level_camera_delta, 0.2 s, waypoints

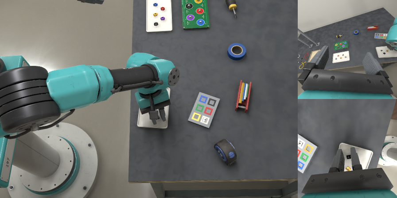R -51 922 372, 15 88 -44, -95 0 -32, 20. L -193 641 681, 92 39 4, -14 42 -90, 94. Camera 958, -8 90 43, 100 9 0

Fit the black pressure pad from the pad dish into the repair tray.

R501508499500500500500 L500500500
